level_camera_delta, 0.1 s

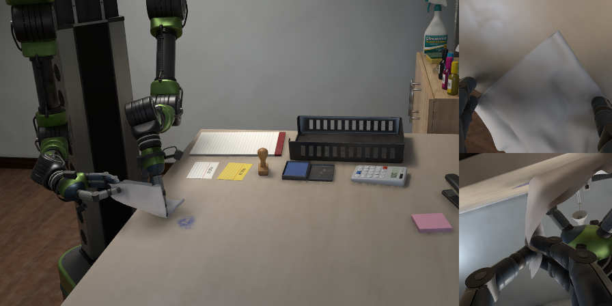R -325 627 1410, 98 0 -21, 20 -19 96, 0, tips 0 -7 146, 12 3 147, -12 4 147. L -236 695 1479, -2 100 4, 38 4 -92, 126, tips 0 75 146, 12 -74 146, -12 -74 147. Camera 714, -2 36 93, 100 6 0

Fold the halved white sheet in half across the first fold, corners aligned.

R502498513481500504500t500517491i500486493m500486493 L500504501502500501500t500498500i500501500m500501500
